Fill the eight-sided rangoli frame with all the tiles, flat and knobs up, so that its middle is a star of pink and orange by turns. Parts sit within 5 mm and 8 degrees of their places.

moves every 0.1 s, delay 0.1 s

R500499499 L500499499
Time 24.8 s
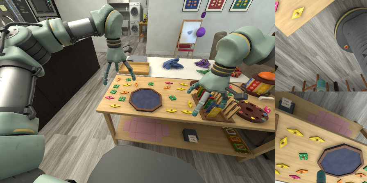C541 R573584321500600500403500524142t500418647i571541647m429541647e623538273 L476572357500600500597500476142t500582647i571459647m429459647e418526321 E514540

E490501
E465504
E433508
E409512
E406512
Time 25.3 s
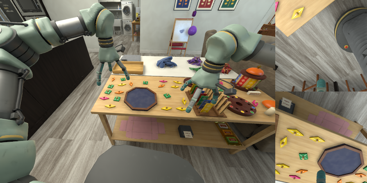C542 R563584327500600500401500515142t500418647i571541647m429541647e617538285 L464572354500600500599500486142t500582647i571459647m429459647e409526312 E508540

E427509
hold
hold
hold
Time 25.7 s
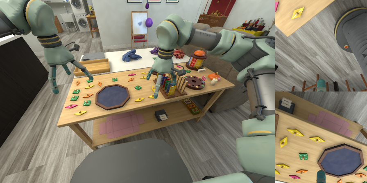C544 R527583342500600500402500482142t500418647i571541647m429541647e592537319 L424571335500600500598500518142t500582647i571459647m429459647e386525278 E489543

hold
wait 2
R500500499t500501500i499500500m501500500 L500500499t500499500i499501500m501500500
R497504504500496500500t500509500i492496500m508496500 L496506500t500491500i492505500m508505500
R492511510500491500500t500512500i490494500m510494500 L491515501500501500500t500488500i490506500m510506500
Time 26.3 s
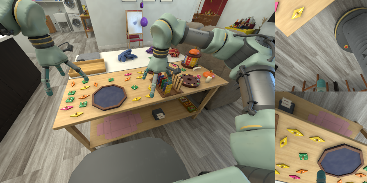C544 R524583343500600500402500480142t500418647i570541647m429541647e590537321 L422571334500600500598500521142t500582647i571459647m429459647e385525275 E488543

R486522519500485500500t500511500i491494500m509494500 L483529504t500489500i490505500m510506500
R481530526500480500500t500508499i491495499m509495499 L477540506500502500500t500492500i490505500m509505500
R478537531500476500500t500506500i491495500m509495500 L473548507500502500500t500494500i490505500m510506500
R476539533501474500500t500505500i491495500m509495500 L472551507500502500500t500495500i491506500m510505500
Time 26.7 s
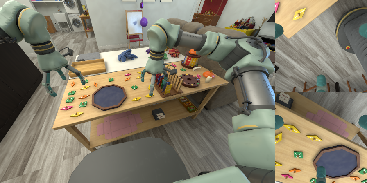C544 R521588347500600500405500468119t500432647i558534647m442534647e586539324 L418578335500600500598500520119t500568647i558466647m442466647e382529275 E488543

R476541533501473500500t500506500i490494500m510494500 L472552507501502500500t500495500i491506500m510505500
R476542533501473501500t500507500i490494500m510494500 L472552507501502500500t500493500i490506500m510506500
R476543534501473501500t500508500i490494500m510494500 L472552507501503500500t500492500i490506500m510506500
R476544534501474501500t500508500i490494500m510494500 L472552508t500491500i490506500m510506500
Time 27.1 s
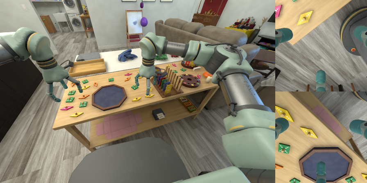C544 R515599356500600499416500446099t500439647i548528647m452528647e577545327 L410592337500600500598500518099t500562647i548472647m452472647e378539274 E488543

R476545534501474500500t500508500i490494500m510494500 L473552508500502500500t500492500i490506500m510506500
R476546534501474500500t500508500i490494500m510494500 L473553508500502500500t500492500i489506500m510506500
R476547534501473500500t500509500i489494500m511494500 L474553507500502501500t500491500i489506500m511506500
R477546533501474500500t500512500i489494500m511494500 L474551507501502501500t500489500i489506500m511506500
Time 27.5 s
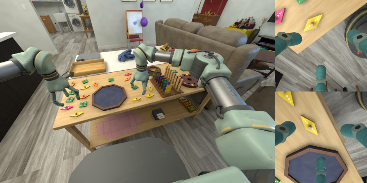C544 R507613367500600499434500425074t500449647i536521647m464521647e566552331 L402608340500600500599500515073t500551647i536479647m464479647e376548274 E488543

R480540528501477500500t500512500i489494500m511494500 L478544506501502501500t500488500i489506500m511507500
R485532522501482500500t500512500i491494500m509494500 L483535504t500487500i495503500m505503500
R491519513501488500500t500512500i495497500m505497500 L490522502t500487499i495503499m505503499
R496509506t500513500i496498500m504498500 L496510500500501500500t500487500i496502500m504502500
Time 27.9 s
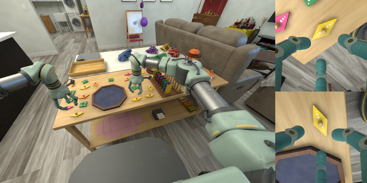C544 R500627377500600499456500410045t500463647i523514647m477514647e553560332 L394624342500600500599500513045t500538647i523487647m477487647e376556274 E488543

R500503501t500502499i496498498m504498498 Lt500498499i495503498m505503498
Rt500504498i492495497m508495497 L501499499t500496498i491505497m509505497
Rt500502499i499499499m501499499 Lt500499500i499500500m501500500
Rt500506499i497498499m503498499 Lt500495499i498501499m502502499
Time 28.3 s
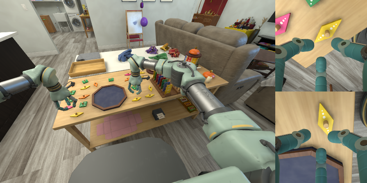C544 R498631380500600500463500407027t500474646i516509646m484510646e550562332 L392628343500600500599500512027t500526646i517490645m483490645e376558274 E488543

Rt500506499i496498498m504498498 Lt500494499i496502498m504502498
Lt500501501i502499501m498499501
Rt500499502i505503502m495503502 L502497499t500499500i499501500m501500500
R502497498t500498502 L502496499t500500501i505498502m495497502
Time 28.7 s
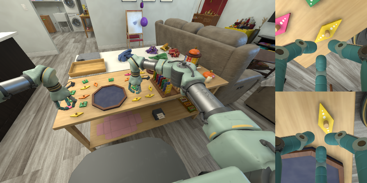C544 R498631380500600500463500407016t500481645i512507644m488507644e550562332 L392628343500600500599500512019t500521645i514492644m486492644e376558274 E488543

hold
R502497498
hold
hold
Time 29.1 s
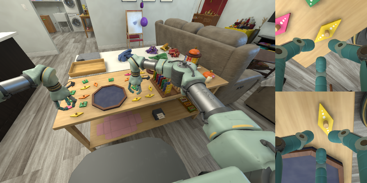C544 R498631380500600500463500407026t500478647i518510646m482510646e550562332 L392628343500600500599500512025t500521646i518490646m482490646e376558274 E488543

R504506494 L507508495
R506514490 L512518492
R506522490 L512528492
R504524493 L509532495
R502527496 L504532497
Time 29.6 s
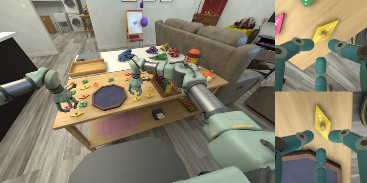C544 R499634378500600500463500407027t500478647i519511646m481511646e552563332 L394632341500600500599500512026t500521646i519490646m481489646e375560274 E488543

R501528498t500504500i497498500m503498500 L502531499t500496500i497501500m503502500
R501524498t500505500i496498500m504498500 L501525499i496502500m504502500
R501518498t500505500i496498500m504498500 L501518499t500496500m504502500
R501510499t500505500i496498500m504498500 L501510499t500496500i496502500m504502500
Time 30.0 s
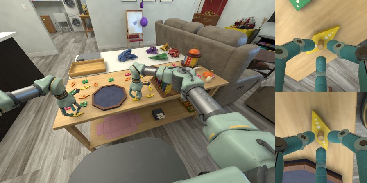C544 R500642377500600500463500407022t500482647i517510647m483510647e552569331 L395642341500600500599500512022t500518646i517491646m483490646e376565275 E488543

R501505499t500505500i496497500m504497500 L501505499t500496500i496502500m504502500
Rt500505500i496497500m504497500 Lt500496500i496502500m504503500
R501500499t500505500i496497500m505497500 Lt500496500i496502500m504503500
Rt500505500i495497500m505498500 Lt500496500i496502500m504503500
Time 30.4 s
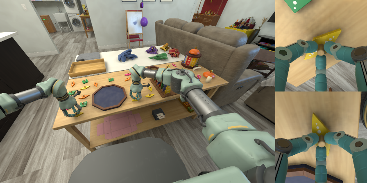C544 R500645377500600500463500407011t500488647i512507647m488507647e551571331 L395645341500600500599500512012t500513646i512493646m488493647e377567275 E488543

Rt500502499i497499499m503499499 Lt500499500i499501500m501501500
Rt500505497i493496496m506496496 Lt500497498i495503497m505503497
Rt500506496i491495494m508495494 Lt500495497i492505495m508505495
Rm508496495
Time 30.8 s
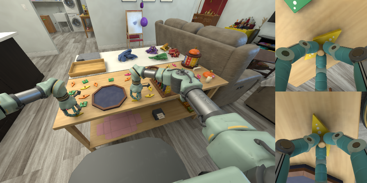C544 R500645377500600500463500407008t500489647i511506647m489506647e551571331 L395645341500600500599500512009t500512647i511494647m489494647e377567275 E488543

Ri492496495 Li493503496m507504496
R501497499 L501497499
R501492499 L501492499
R501485499 L501485499
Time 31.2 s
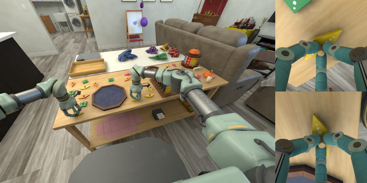C544 R500645377500600500463500407007t500490646i511506646m489506646e551571331 L395645341500600500599500512007t500512646i510494646m490494646e377567275 E488543

R501473499 L501473499
R500464497500501501500 L504463499500499500500
R492463493500507501500 L519461504500493500500
R481468489500513501500 L537466509500486500500
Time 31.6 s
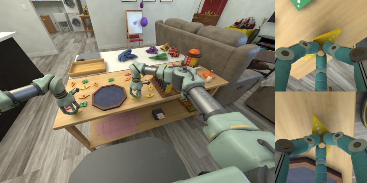C544 R499638377500600500463500407007t500490646i511506646m489506646e552567332 L396638341500600500599500513007t500512646i510494646m490494646e376564274 E488543

R472477485499519500500 L554475514500480500500
R467483483499521500500 L562482517500477500500
R466486482499523500500 L565487517500476500500
R467488482500522500500 L564488517500477500500
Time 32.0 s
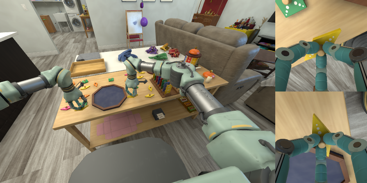C544 R491631373500600500447500415007t500490646i511506646m489506646e549563332 L410631345500600500595500532007t500512646i510494646m490494646e380560280 E488543

R471489484500520500500 L556491514500480500500
R478492487500516500500 L545493511500484500500
R486494492 L529495507500489500500
L516497503t500495497i494504497
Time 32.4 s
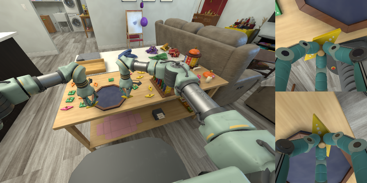C544 R483628369500600500432500427007t500490646i511506646m489506646e542561331 L425628349500600500587500549007t500512646i510494646m490494646e390560289 E488543

hold
hold
hold
R501499498
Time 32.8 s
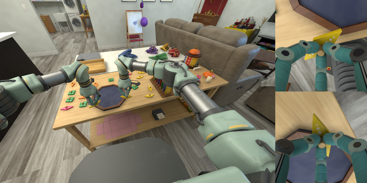C544 R481628368500600499429499430007t500490646i511506646m489506646e541561331 L429628350500600500584500554007t500512646i511494646m490494646e392560291 E488543

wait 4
B502500500
B508502498
B516504496
R500500501500501500500 B525507494
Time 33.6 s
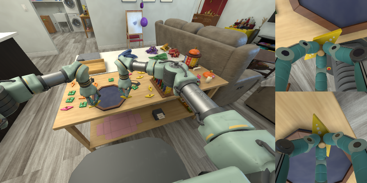C544 R481628369500600500429500430007t500490646i511506646m489506646e541561332 L429628351500600500584500554007t500512646i511494646m490494646e392560291 E488543

L499501502500500500500 B534509492
B541510490
B547511489
B550512489
